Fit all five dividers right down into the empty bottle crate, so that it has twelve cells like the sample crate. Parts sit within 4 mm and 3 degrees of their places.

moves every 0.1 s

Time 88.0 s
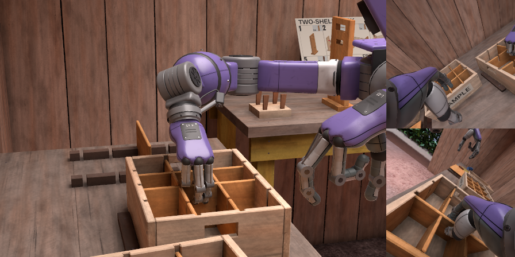C516 R503603499499600496524497403002t515538624i524555625m506555625r490543556e527564589 L548567420493600504598506519063t515493625i524415626m507414625r490460566e634561400

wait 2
Rt501508498i499496499m500496498
R500500500t501500500i500500501m500499500
Rt500499500i500501500m500501500
R500499500t500499500i500502500m500502500
Rt500498499i500502499m500502499
Rt500498500i500503500m500503500
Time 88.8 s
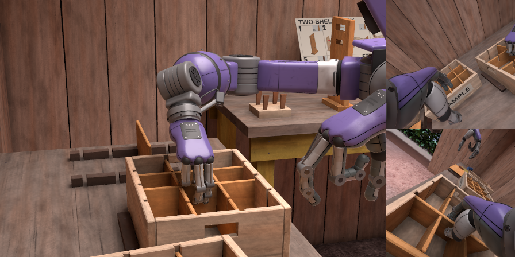C516 R503603499499600497524497403007t515535624i524557625m507557625r490543556e527564589 L548567420493600504598506519063t515493625i524415626m507414625r490460566e634561400

Rt500495500i500505500m500505500r500498504
Rt500496500r500497506
Rt500499500i500502500m500502500r500497507
R500491500t500497500i500504500m500504500r500499506
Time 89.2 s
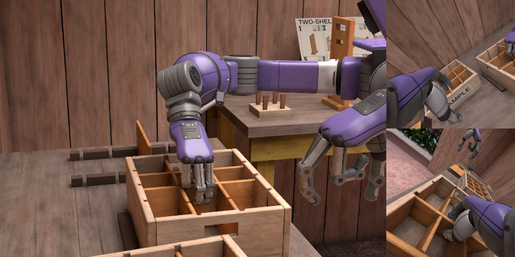C516 R503602499499600497524497403015t515532624i524562625m507561625r490540562e527564589 L548567420493600504598506519063t515493625i524415626m507414625r490460566e634561400

R500480501i500503500r500500504
R499466502500503500500r500500503e501480501
R498459505501508500500e502475504
R494463516501513500500r500500501e506479516
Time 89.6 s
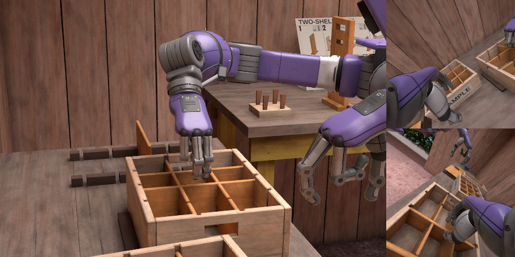C516 R502588501499600497517498401021t515529624i524564625m507565625r490540566e527557589 L548567420493600504598506519063t515493625i524415626m507414625r490460566e634561400

R490476529500517499500e509487527
R486486538500519499500e512491535 Le502498501
R485495541500519499500e514497535
R485499541500519500500e515497533
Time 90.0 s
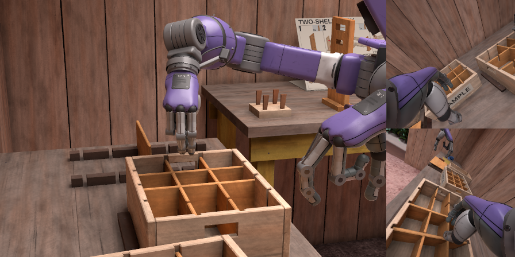C516 R496583517500600497490497401021t515529624i524564625m507565625r490540566e532553602 L548567420493600504598506519063t515493625i524415626m507414625r490460566e634561400

R485501541501519500500
R485500541501519500500
R485501542501519499500
R484500542500519499500
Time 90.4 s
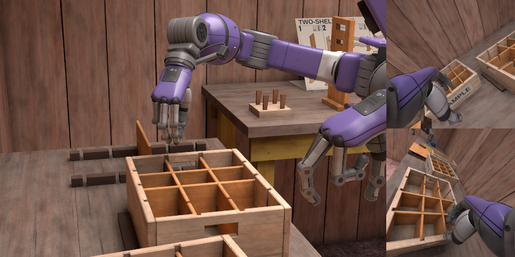C516 R491584532499600498466498406021t515529624i524564625m507565625r490540566e539553615 L548567420493600504598506519063t515493625i524415626m507414625r490460566e634561400

R485500541500519500500e516499523
R485500541501519500500e517498521
R485500541501519500500e516498518
R485500540500519500500e515499516
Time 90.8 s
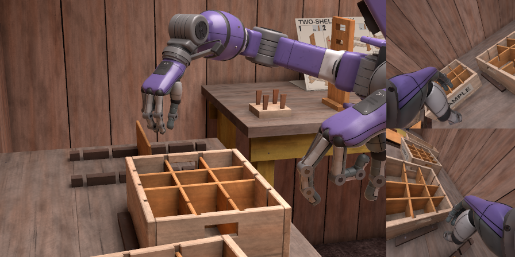C516 R484583549499600499441498419021t515529624i524564625m507565625r490540566e546553624 L548567420493600504598506519063t515493625i524415626m507414625r490460566e634561400

R485500541500519499500
R485499541501519499500
R485500541501519500500
R485501541501519500500
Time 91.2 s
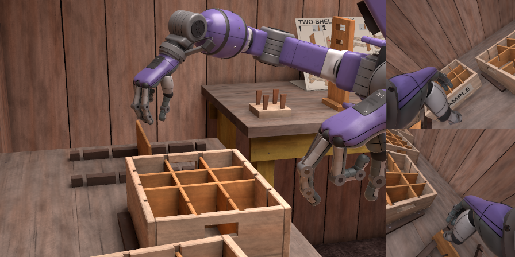C516 R477584568500600499419499441021t515529624i524564625m507565625r490540566e551553629 L548567420493600504598506519063t515493625i524415626m507414625r490460566e634561400

R485500541501519500500
R484502541501519500500
R486505540501519500500e507498505
R487511535500518499500
